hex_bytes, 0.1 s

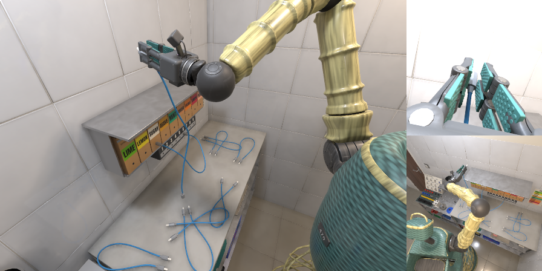R -152 109 559, -77 -17 62, 63 -1 77, 16. Base. Camera 919, -1 57 82, 100 2 0

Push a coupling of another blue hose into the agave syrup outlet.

800800800800800800FF1800800800
